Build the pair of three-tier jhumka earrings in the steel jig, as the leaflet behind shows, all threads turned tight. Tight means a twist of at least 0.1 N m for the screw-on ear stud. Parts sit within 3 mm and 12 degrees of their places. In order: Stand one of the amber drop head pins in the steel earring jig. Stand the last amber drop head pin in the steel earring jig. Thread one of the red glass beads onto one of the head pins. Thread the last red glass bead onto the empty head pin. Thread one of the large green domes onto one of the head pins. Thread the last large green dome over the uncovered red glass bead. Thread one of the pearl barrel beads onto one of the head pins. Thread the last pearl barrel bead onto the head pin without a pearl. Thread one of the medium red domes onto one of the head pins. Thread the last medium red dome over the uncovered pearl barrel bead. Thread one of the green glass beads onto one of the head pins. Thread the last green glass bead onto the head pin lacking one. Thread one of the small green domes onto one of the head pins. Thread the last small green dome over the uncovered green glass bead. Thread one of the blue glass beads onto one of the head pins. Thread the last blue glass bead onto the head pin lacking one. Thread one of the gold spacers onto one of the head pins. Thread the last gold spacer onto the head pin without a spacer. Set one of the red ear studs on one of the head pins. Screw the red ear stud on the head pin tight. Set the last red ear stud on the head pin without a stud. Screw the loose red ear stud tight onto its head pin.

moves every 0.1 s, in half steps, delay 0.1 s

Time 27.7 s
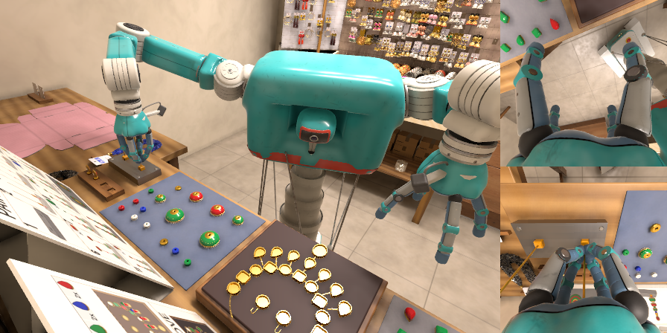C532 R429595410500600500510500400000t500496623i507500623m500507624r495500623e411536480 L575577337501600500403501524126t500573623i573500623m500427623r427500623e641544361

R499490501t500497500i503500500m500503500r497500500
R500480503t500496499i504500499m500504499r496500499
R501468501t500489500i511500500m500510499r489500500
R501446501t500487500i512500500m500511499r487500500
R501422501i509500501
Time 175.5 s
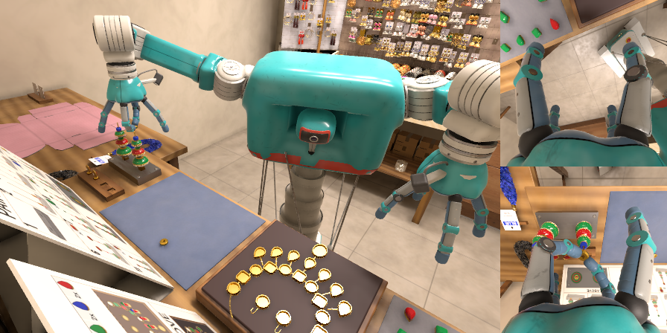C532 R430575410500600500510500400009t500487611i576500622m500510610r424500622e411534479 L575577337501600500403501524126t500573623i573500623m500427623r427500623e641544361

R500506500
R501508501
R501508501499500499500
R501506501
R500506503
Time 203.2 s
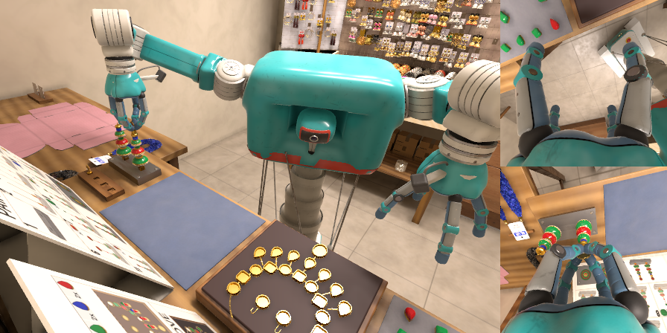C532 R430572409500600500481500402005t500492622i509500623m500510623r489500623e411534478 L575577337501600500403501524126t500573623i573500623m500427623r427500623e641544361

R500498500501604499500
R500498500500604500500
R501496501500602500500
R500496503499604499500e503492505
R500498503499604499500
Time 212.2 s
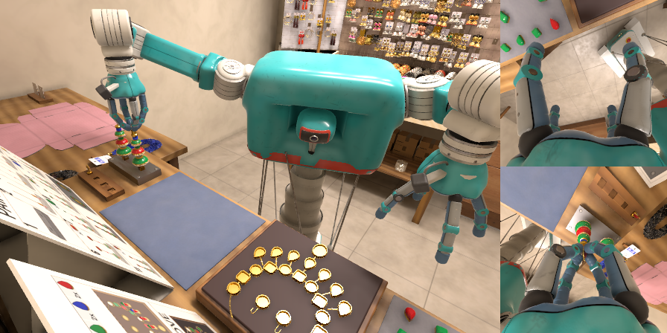C532 R430572409500600500434500575008t500490623i511500623m500512623r491500624e411533478 L575577337501600500403501524126t500573623i573500623m500427623r427500623e641544361

R500498503500480500500t500496499i504500499m500504499r496500499
R500498503500450500500t500490500i510500500m500510500r488500499
R501496501499416501500m500508500r490500500
R501496501499400501500
R499498501501396501500m500502500
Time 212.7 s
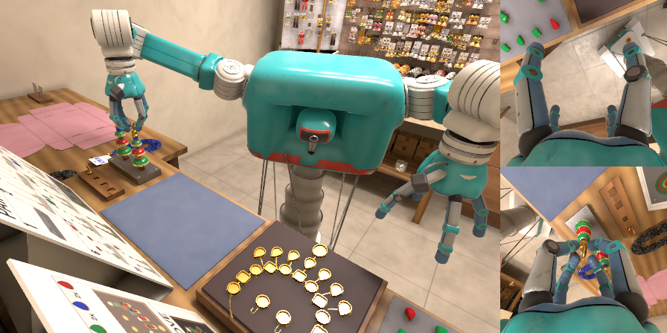C532 R430572409500600500410500544025t500481623i519500623m500520623r482500623e411534478 L575577337501600500403501524126t500573623i573500623m500427623r427500623e641544361

R499498501501396501500t500499500i501500500
R501498501500398500500
R501498501500396500500
R500496503499396501500
R499496501499396501500e502494504
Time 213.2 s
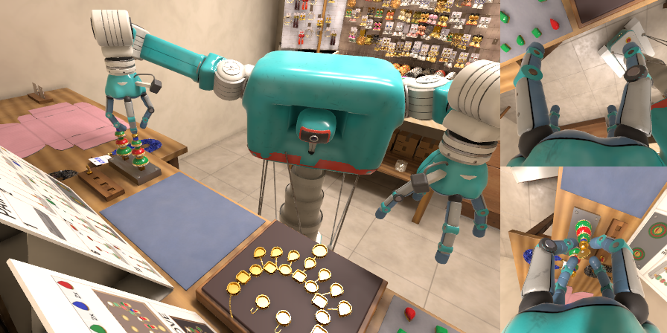C532 R430572409500600500413500451029t500479623i522500623m500521623r478500623e411534478 L575577337501600500403501524126t500573623i573500623m500427623r427500623e641544361

R500498503500396500500
R501498501500396500500
R501498501499398501500
R500496500499396501500
R501496501500396503500
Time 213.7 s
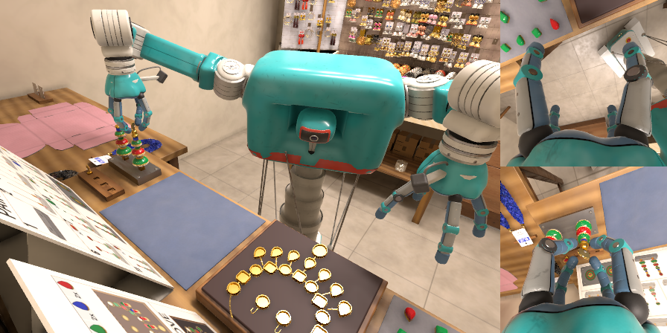C532 R430572409500600500491500400030t500479623i522500623m500521623r478500623e411533478 L575577337501600500403501524126t500573623i573500623m500427623r427500623e641544361

R501498501501396501500
R500498503501396501500
R499498501500396500500
R499498501499396501500
R501498501499396501500
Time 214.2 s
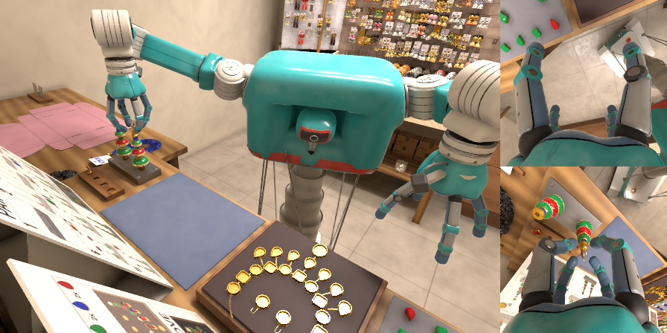C532 R430572409500600500577500436030t500479623i522500623m500521623r478500623e411534478 L575577337501600500403501524126t500573623i573500623m500427623r427500623e641544361

R501496501499398501500
R501496501500398500500
R500498503501396501500
R500498503500396503500e503494503
R500496503499404501500
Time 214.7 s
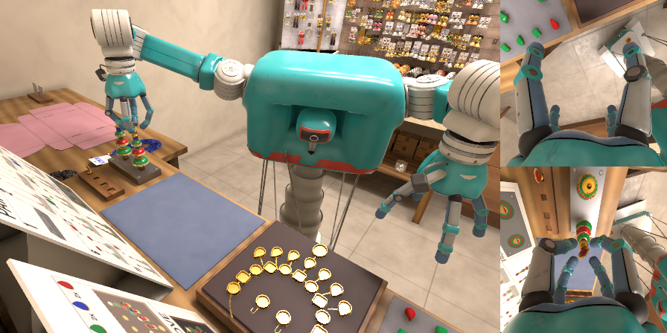C532 R430572409500600500596500527030t500479623i522500623m500521623r478500623e411535478 L575577337501600500403501524126t500573623i573500623m500427623r427500623e641544361

R501496501500438500500
hold
R500498500500496500500
hold
hold
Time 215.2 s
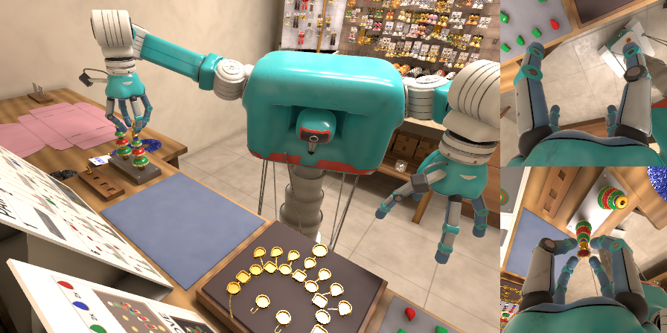C532 R430572409500600500573500568030t500479623i522500623m500521623r478500623e411534478 L575577337501600500403501524126t500573623i573500623m500427623r427500623e641544361

R500498503500498500500t500504500i496500500m500497500r504500500
R500498503500494500500t500505500i495500500m500496500
R501496501500494500500r505500500
Rt500505500i495500500m500496500r505500500
R500498500500502500500t500505500i495500500m500496500r505500500
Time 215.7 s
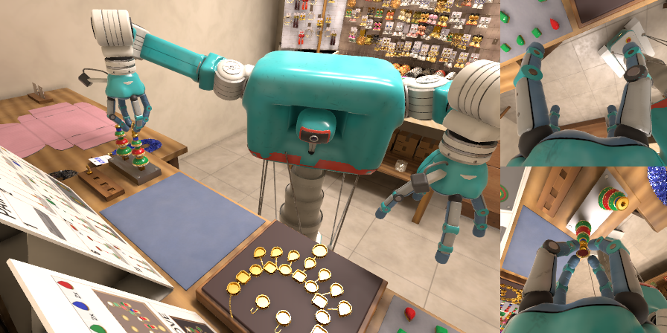C532 R430572409500600500571500570022t500483623i517500623m500518623r482500623e411534478 L575577337501600500403501524126t500573623i573500623m500427623r427500623e641544361

R499498501500508500500t500505500i495500500m500496500r505500500
R500498503500512500500t500505500i495500500m500496500r505500500
R500498503499520499500t500505500i495500500m500496500r505500500
R501498501499552499500t500505500i495500500m500496500r505500500
R501496501500584500500t500500499i499500500m500495500r500500499
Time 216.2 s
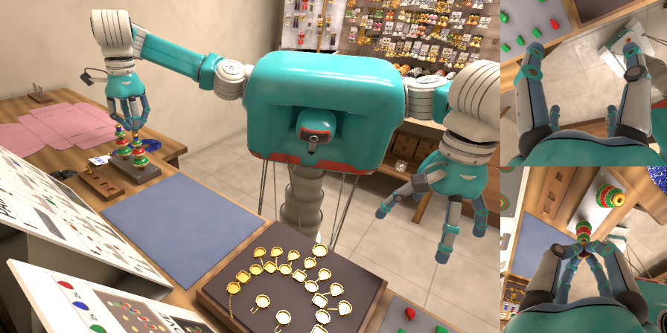C532 R430572409500600500580500560009t500490624i512500624m500513623r488500624e411534478 L575577337501600500403501524126t500573623i573500623m500427623r427500623e641544361

R501498501500600500500t500499499m500495500r500500499
R500498500500604500500t500501499i497500499m500499500r503500499
R499498501500604500500t500508497i489500495m500494496r511500495
R500498503500604500500t500513494i482500490m500487491r518500490
R500498503499604499500t500515492i478500486m500481488r522500487
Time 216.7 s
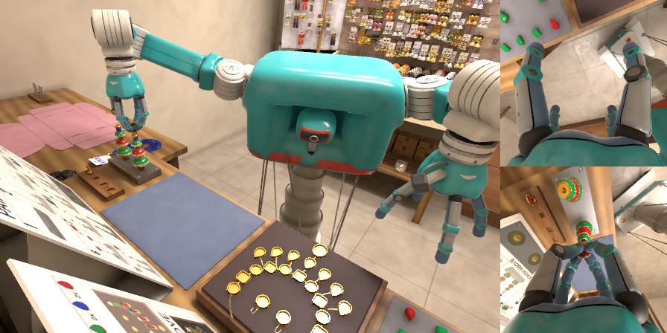C532 R430572409500600500596500471006t500491623i510500624m500510623r489500624e411534478 L575577337501600500403501524126t500573623i573500623m500427623r427500623e641544361

R501496501499604499500
R501496501500604497500m500482489
R500496500501604499500
R499496501501604499500
R501496501500604500500
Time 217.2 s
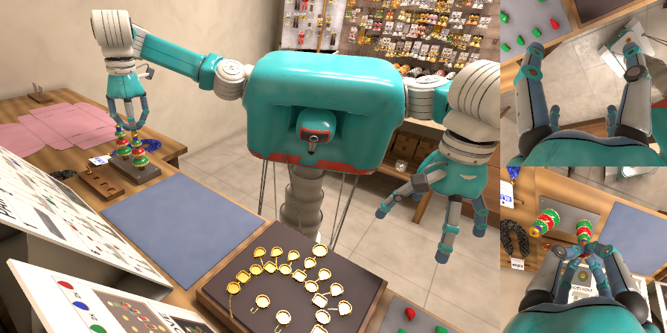C532 R430572409500600500530500404004t500492623i509500623m500510622r490500623e411534478 L575577337501600500403501524126t500573623i573500623m500427623r427500623e641544361

R500496503500604500500
R501496501499604499500
R500496503499604499500
R500496503499604499500
R501498501501604499500
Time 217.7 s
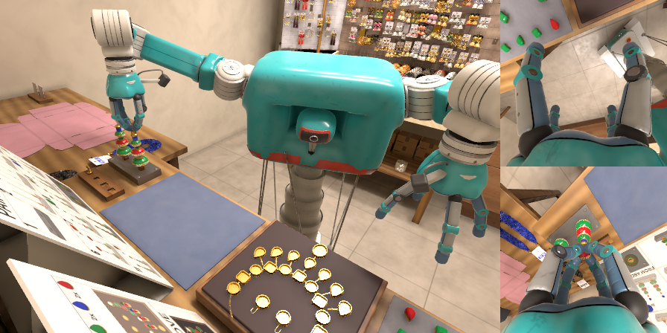C532 R430572410500600500438500422004t500492623i509500623m500510622r490500623e411534478 L575577337501600500403501524126t500573623i573500623m500427623r427500623e641544361

R501498501501604499500
R500498500499604499500
R500496503499604499500
R500496503500604500500
R501498501500602500500
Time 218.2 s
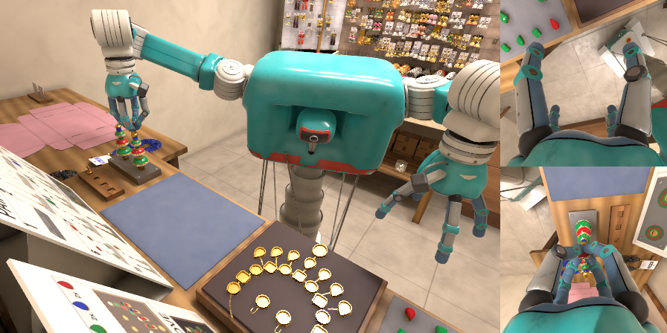C532 R430572410500600500400500507004t500492623i509500623m500510622r490500623e411534478 L575577337501600500403501524126t500573623i573500623m500427623r427500623e641544361

R500498500500604500500
R500496503499598499500
R500496503499560499500
R501498501500522500500
hold
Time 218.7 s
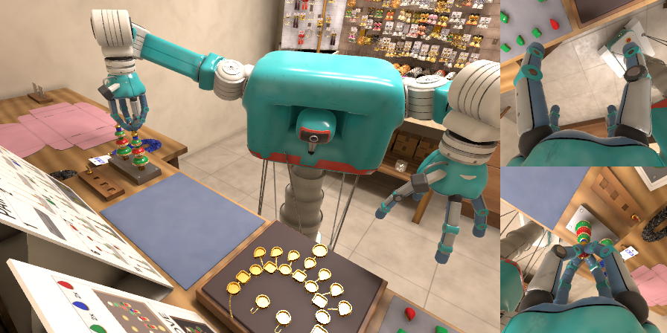C532 R430572410500600500432500573004t500492623i509500623m500510622r490500623e411534478 L575577337501600500403501524126t500573623i573500623m500427623r427500623e641544361

hold
hold
R500496503500504500500t500510494i485499491m500486492r515499491
R499498501500506500500t500504498i495500497m500495497r505500497
R499498501500500500500t500499500i501500500m500501500r499500500
R501498501500494500500t500498500i502500500m500502500r498500500
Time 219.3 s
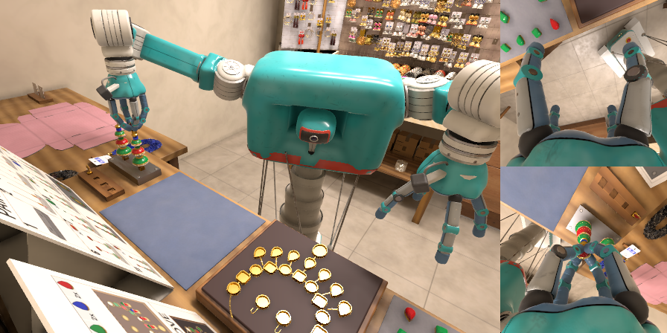C532 R430572409500600500434500575005t500492623i510500623m500510622r489500623e411534478 L575577337501600500403501524126t500573623i573500623m500427623r427500623e641544361

R501498501500490500500t500497500i503500500m500503500r497500500
R501498501499482501500t500496500i504500500m500504500r496500500
R500496503499448501500t500488499i510500499m500511500r489500499e503492505
R500496503500414500500t500490500m500508501r492500500
R501496501500400500500i507500500
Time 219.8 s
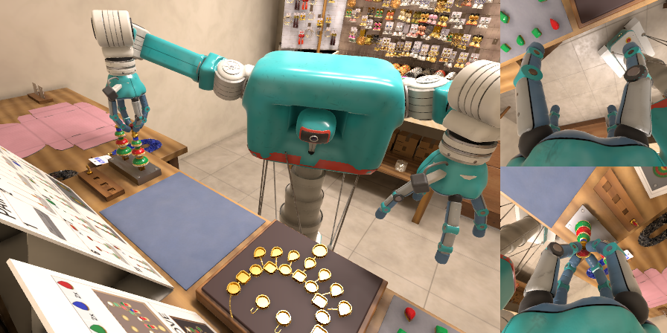C532 R430572410500600500420500560016t500485623i515500623m500515623r484500623e411533478 L575577337501600500403501524126t500573623i573500623m500427623r427500623e641544361

R500498500500398500500
R500498500499396501500m500501500
R500498503499396501500
R500498503499396501500
R501498501501396501500
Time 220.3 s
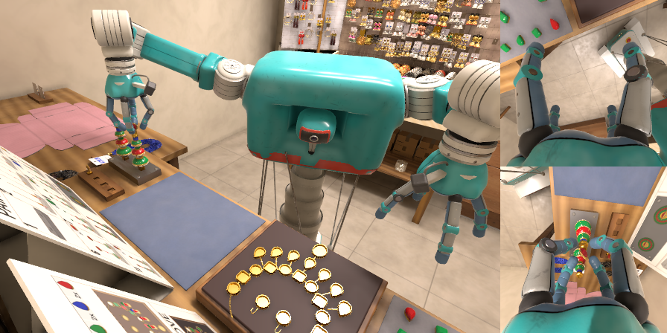C532 R430572409500600500405500469029t500478623i522500623m500521623r479500623e411533479 L575577337501600500403501524126t500573623i573500623m500427623r427500623e641544361

R501496501501396501500
R500496500500396500500
R499498501500396500500
R500498503499396501500
R501498501499396501500
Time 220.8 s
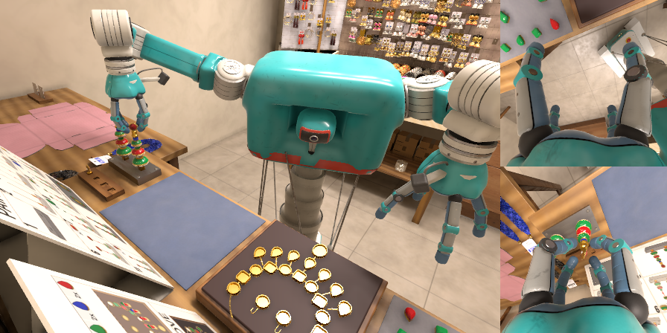C532 R430572409500600500472500404029t500478623i522500623m500521623r478500623e411534478 L575577337501600500403501524126t500573623i573500623m500427623r427500623e641544361

R501496501499398501500
R500498503501396501500
R499498501501396501500
R500498500500396500500
R501496501499396501500
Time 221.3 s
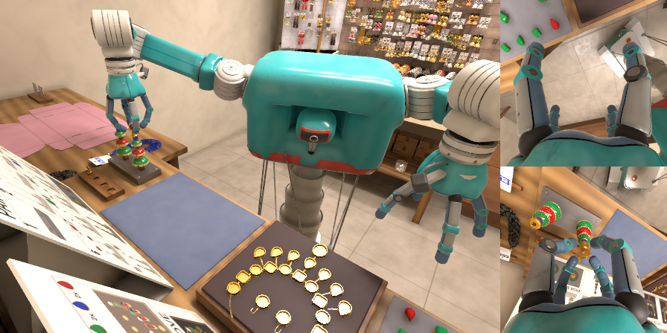C532 R430572409500600500563500423029t500478623i522500623m500521623r478500623e411534478 L575577337501600500403501524126t500573623i573500623m500427623r427500623e641544361

R500496503499396501500
R500496503499396501500
R501498501501398501500
R501498501501396501500e501496499
R500498500499396501500
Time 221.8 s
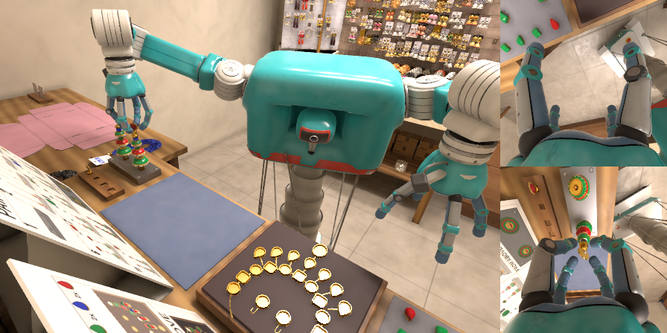C532 R430572409500600500600500509029t500478623i522500623m500521623r478500623e411535478 L575577337501600500403501524126t500573623i573500623m500427623r427500623e641544361

R500496503499404501500
R500498503500440500500
R501498501500478500500
hold
R500498503500500500500
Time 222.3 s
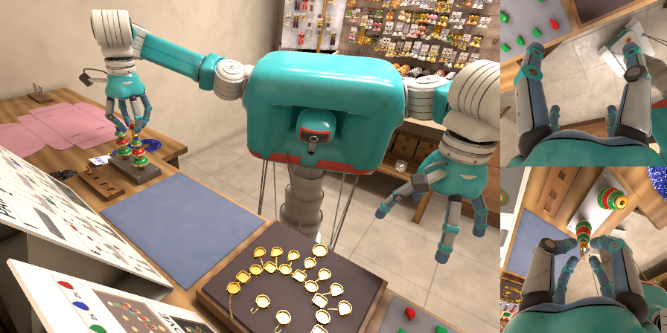C532 R430572409500600500574500568029t500478623i522500623m500521623r478500623e411534478 L575577337501600500403501524126t500573623i573500623m500427623r427500623e641544361

hold
hold
R500496500500496500500t500505500i495500500m500496500r504500500
R500496500500494500500m500495500r505500500
R501498501500494500500t500505500i494500500m500495500r505500500
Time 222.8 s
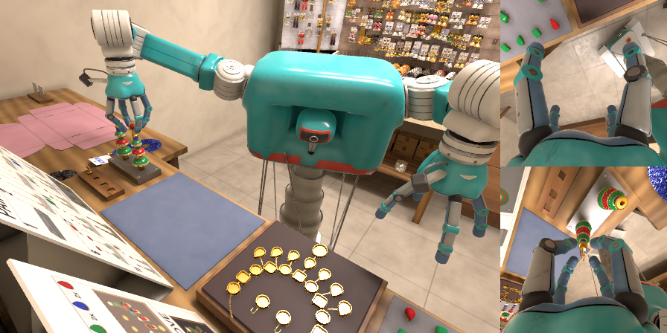C532 R430572409500600500573500569028t500479623i521500623m500521623r479500623e411534478 L575577337501600500403501524126t500573623i573500623m500427623r427500623e641544361

Rt500505500i494500500m500495500r506500500
R500498503500504500500t500505500i494500500m500495500r506500500
R499496501500510500500t500505500i494500500m500495500r506500500
R501496501500512500500t500505500i494500500m500494500r506500500
R501498501500518500500t500505500i494500500m500494500r506500500
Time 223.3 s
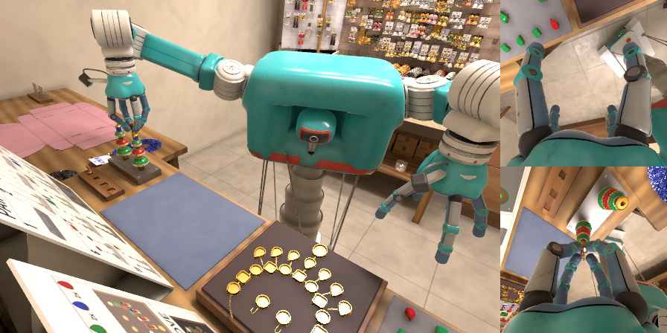C532 R430572409500600500573500568013t500487623i513500624m500514624r487500624e411534478 L575577337501600500403501524126t500573623i573500623m500427623r427500623e641544361

R501498501500550500500t500501499i494500499m500499499r506500499
R499498501500584500500t500505497i493500496m500493496r507500496
R499498501499598499500t500513492i482500488m500480488r519500488
R500498503499602499500t500521487i473500479m500471479r528500479
R501496501500602500500t500522485i470500476m500468476r530500476
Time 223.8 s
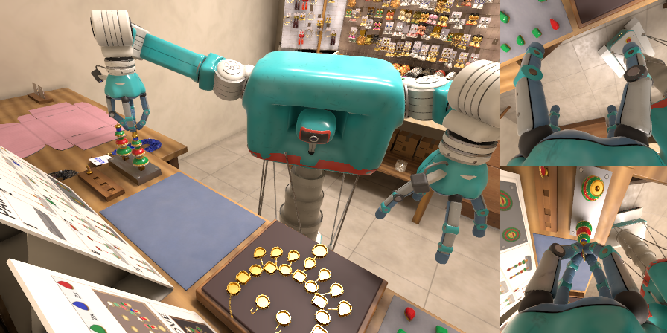C532 R430572409500600500598500520008t500490623i508500623m500511623r490500624e411534478 L575577337501600500403501524126t500573623i573500623m500427623r427500623e641544361

R501496501500602500500
R500496500500604500500
R501496501499604499500
R501496501499602499500
R500496503501602499500
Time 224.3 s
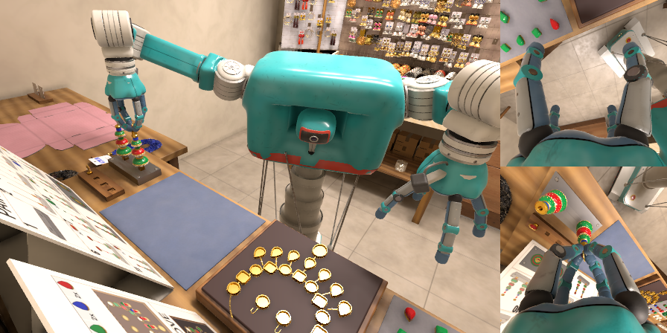C532 R430572409500600500572500431006t500491623i508500623m500510623r491500623e411534478 L575577337501600500403501524126t500573623i573500623m500427623r427500623e641544361

R500496503501602499500
R500496500500602500500
R501496501500602500500
R501496501499602499500
R500496503499602499500
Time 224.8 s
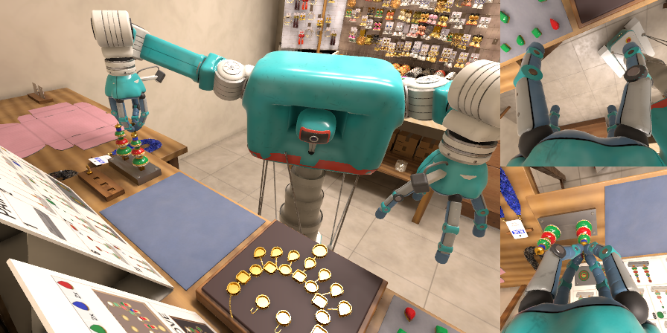C532 R430572409500600500486500401006t500491623i508500623m500510623r491500623e411534478 L575577337501600500403501524126t500573623i573500623m500427623r427500623e641544361

R500496503500604500500
R499496501500604500500
R500496500500602500500
R500496503499602499500
R500496503499600499500
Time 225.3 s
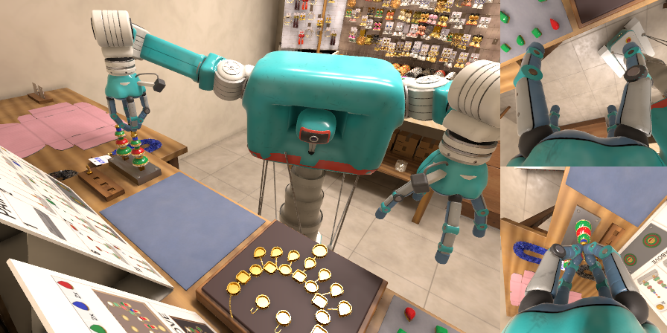C532 R430572409500600500411500454006t500491623i508500623m500510623r491500623e411534478 L575577337501600500403501524126t500573623i573500623m500427623r427500623e641544361

R500496503500580500500
R501496501500558500500
R501496501500538500500
R500496503500524500500
R499496501500514500500
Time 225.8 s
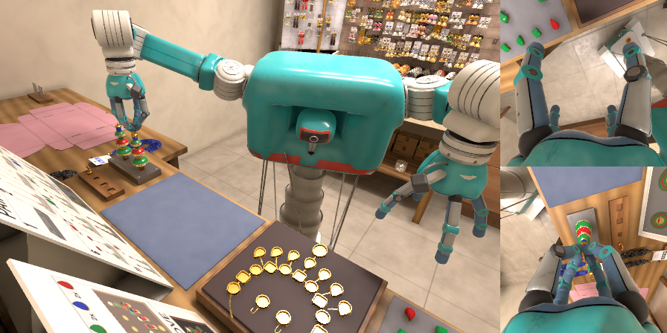C532 R430572409500600500402500517006t500491623i508500623m500510623r491500623e411534478 L575577337501600500403501524126t500573623i573500623m500427623r427500623e641544361

R499496501500510500500
hold
hold
R501496501500494500500t500516490i477500484m500476484r523500484
R501496501500486500500t500506497i492500495m500491495r509500495
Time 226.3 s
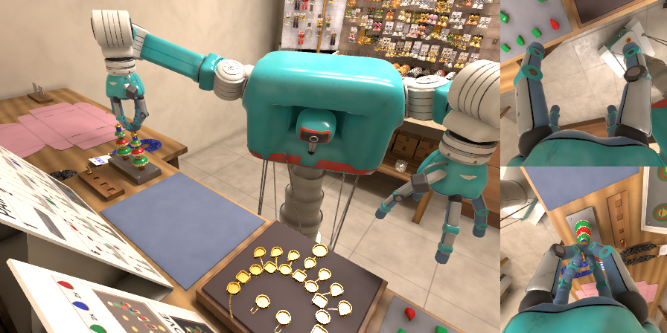C532 R430572409500600500403500524006t500491623i508500623m500510623r491500623e411534478 L575577337501600500403501524126t500573623i573500623m500427623r427500623e641544361

R500496503500482500500t500499500i501500500m500501500r499500500
R500496503500480500500t500498500i502500500m500502500r498500500
Rt500497500i503500500m500503500r497500500
R501498501500496500500t500496499i503500499m500504499r497500499
Rt500488499i513500499m500511499r488500499
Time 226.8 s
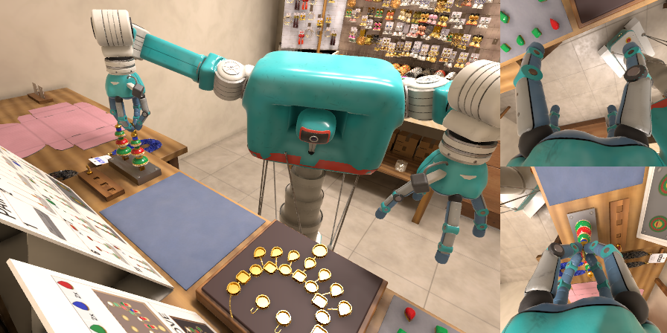C532 R430572409500600500400500510012t500488623i510500623m500513624r488500624e411534478 L575577337501600500403501524126t500573623i573500623m500427623r427500623e641544361

Ri512500500r489500500
Rt500493500m500507500
Rt500498501
Rr499500500
Ri499500500r501500500
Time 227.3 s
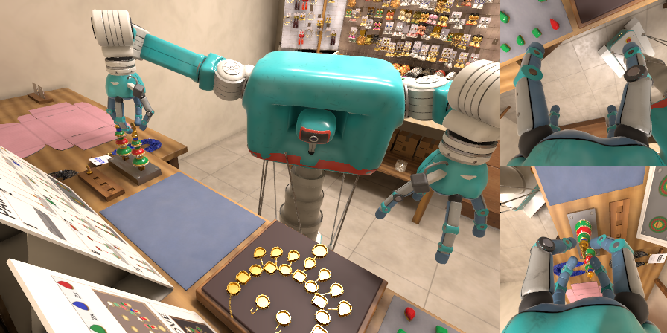C532 R430572409500600500400500510032t500477623i523500623m500523623r477500623e411534478 L575577337501600500403501524126t500573623i573500623m500427623r427500623e641544361

R499496501t500501500i499500500m500499500r501500500
R499494501
R501492501
R501486501
R500470503e501492499
R493456502499498499500i501500500
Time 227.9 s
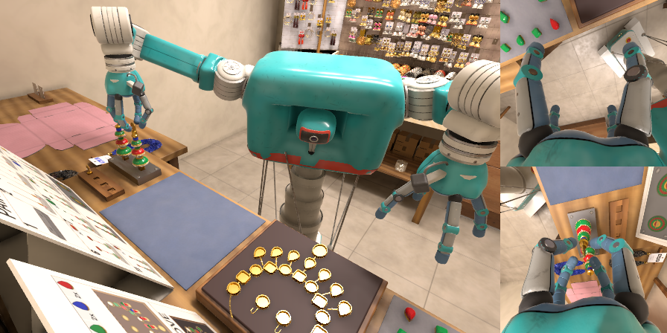C532 R430570409500600500400500510031t500478623i522500623m500522623r478500623e411534478 L575577337501600500403501524126t500573623i573500623m500427623r427500623e641544361

R467456498499496499500
R434470492500492500500
R402494487500488500500
R386522487500484500500
R396556490500482503500
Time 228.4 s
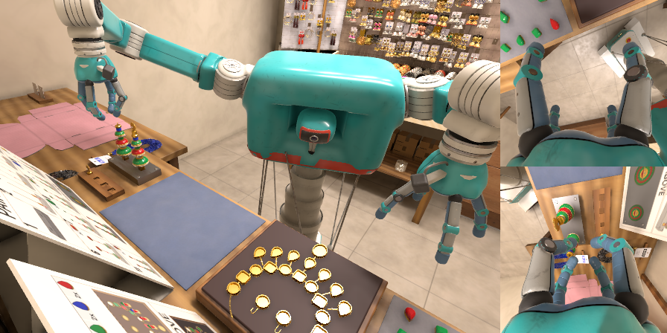C532 R413564407501600500400501502031t500478623i523500623m500522623r478500623e411533476 L575577337501600500403501524126t500573623i573500623m500427623r427500623e641544361

R417586491500482503500
R446606495499486501500
R473606497499492501500
R492580500
R499552501
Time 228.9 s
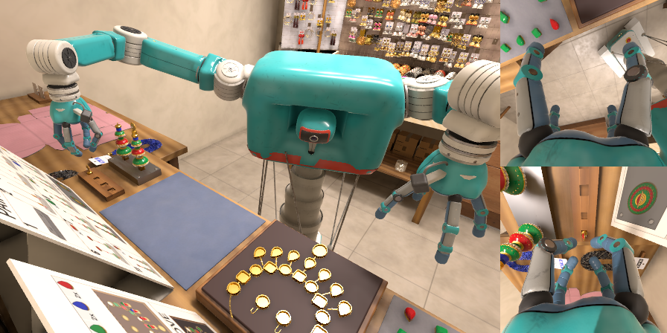C532 R397589405500600500400500490031t500478623i523500623m500522623r478500623e410537477 L575577337501600500403501524126t500573623i573500623m500427623r427500623e641544361

R501526501
R501510501
hold
hold
R499498501
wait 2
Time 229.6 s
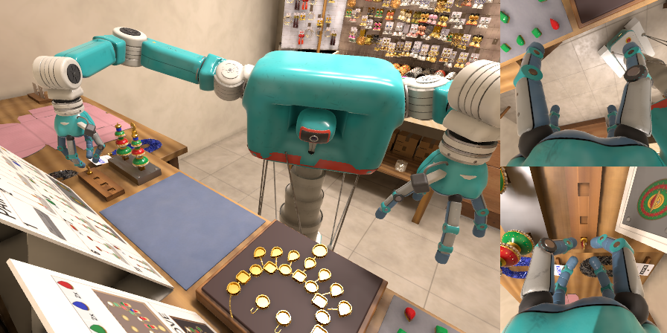C532 R397595405500600500400500490031t500478623i523500623m500522623r478500623e410538477 L575577337501600500403501524126t500573623i573500623m500427623r427500623e641544361

R501498501t500501500r501500500
R501504501t500502499i497500499m500498500r503500499
R501514501t500509496i487500495m500488495r513500494
R501522501t500501500i498500500m500499500r502500500
R501524501t500508497i489500495m500489495r512500495
R500516503t500498502i503500503m500503503r496500503
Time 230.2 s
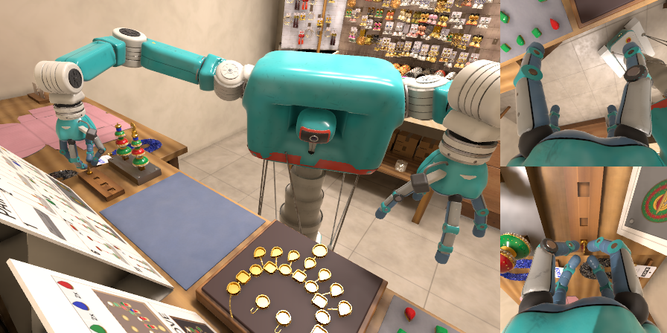C532 R397598405500600500400500490019t500483621i516500621m500516620r485500620e410539477 L575577337501600500403501524126t500573623i573500623m500427623r427500623e641544361

R499508501t500504499i493500498m500494498r506500498
Rt500496502i505500503m500505503r495500503
R501498501r495500502
hold
hold
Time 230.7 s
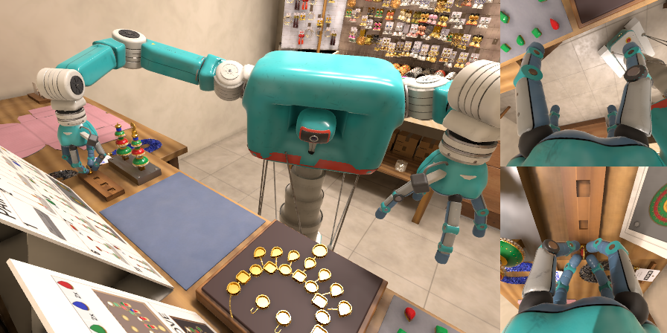C532 R397601405500600500400500490020t500483622i516500622m500516622r485500622e409540477 L575577337501600500403501524126t500573623i573500623m500427623r427500623e641544361

Rt500503501i497500501m500497501r504500501
Rt500504500m500496500r505500500
Rt500505500i495500500m500495500
Rt500505500i494500500m500494500r506500500
Rt500505500i494500500m500495500r505500500
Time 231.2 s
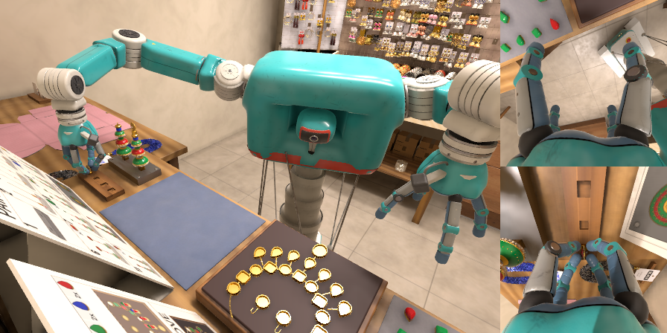C532 R397601405500600500400500490015t500486623i514500623m500514623r486500623e409540477 L575577337501600500403501524126t500573623i573500623m500427623r427500623e641544361

Rt500505500i494500500m500495500r505500500
Rt500505500i494500500m500494500r506500500
Rt500502499i496500498m500497498r504500498
Rt500505497i491500494m500492495r509500495
Rt500508494i486500490m500487491r514500491
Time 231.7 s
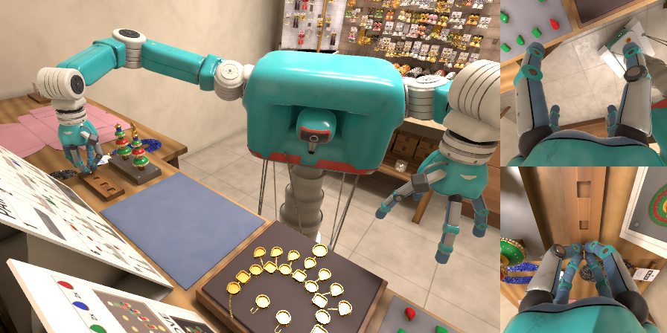C532 R397601405500600500400500490008t500489624i511500625m500511624r490500624e409540477 L575577337501600500403501524126t500573623i573500623m500427623r427500623e641544361

Rt500509494i485500491m500486492r514500491
Ri486500492m500487493
Rm500488493
Rt500508496
hold
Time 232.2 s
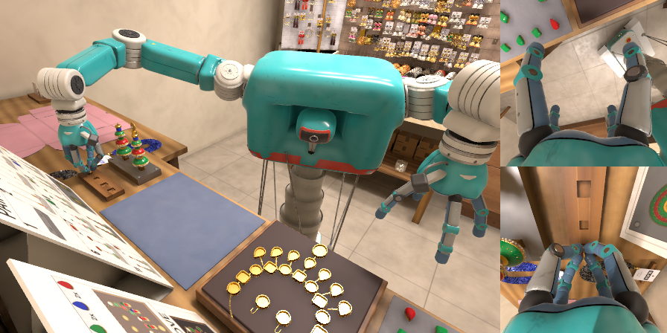C532 R397601405500600500400500490006t500490622i510500623m500510623r491500623e409540477 L575577337501600500403501524126t500573623i573500623m500427623r427500623e641544361

R501494501
R501478501
R500456503500492500500
R503434505500462500500
R508420509499428501500
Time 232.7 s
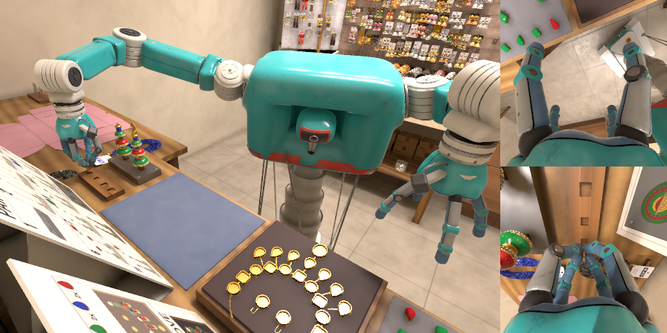C532 R397595406500600500401500484006t500490623i510500623m500510623r491500623e410539477 L575577337501600500403501524126t500573623i573500623m500427623r427500623e641544361

R511418512499408501500
R512420513501400501500
R512426513501396501500
R514432515500396500500
R517442517500394500500
